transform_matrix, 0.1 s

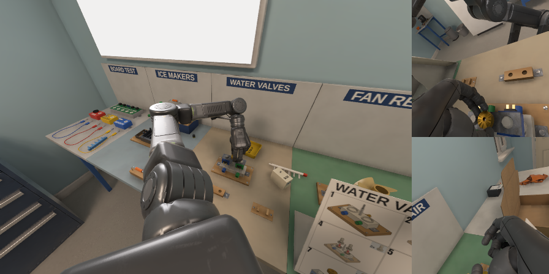R 608 56 333, 49 66 -57, 80 -60 0, 19, tips 17 23 106, 17 71 108, 6 43 74, -10 40 66, -21 39 59. L 286 478 106, 0 0 -100, 21 98 0, 26, tips 17 -26 125, 25 -66 126, 7 -66 126, -10 -43 56, -22 -42 51. Base. Head 72 38. Camera 38 85 579, 22 75 -62, 95 -30 -4
right matrix: 0.345 0.800 0.490 0.608 0.458 -0.600 0.656 0.056 0.819 -0.002 -0.573 0.333; gripper: 0.019; thumb: 0.017 0.023 0.106; index: 0.017 0.071 0.108; middle: 0.006 0.043 0.074; ring: -0.010 0.040 0.066; little: -0.021 0.039 0.059
left matrix: -0.979 0.206 0.001 0.286 0.206 0.979 0.002 0.478 -0.001 0.002 -1.000 0.106; gripper: 0.026; thumb: 0.017 -0.026 0.125; index: 0.025 -0.066 0.126; middle: 0.007 -0.066 0.126; ring: -0.010 -0.043 0.056; little: -0.022 -0.042 0.051
base: 0.000 0.000 0.000
head: 1.262 0.655

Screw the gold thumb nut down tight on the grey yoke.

right matrix: 0.344 0.800 0.492 0.607 0.458 -0.600 0.656 0.057 0.820 -0.001 -0.572 0.333; ring: -0.010 0.041 0.066
left matrix: -0.961 -0.278 -0.001 0.284 -0.278 0.961 0.000 0.479 0.001 0.001 -1.000 0.106; gripper: 0.032; thumb: 0.016 -0.023 0.125; index: 0.025 -0.069 0.126; middle: 0.007 -0.070 0.125; ring: -0.010 -0.042 0.060; little: -0.022 -0.041 0.054
head: 1.261 0.655
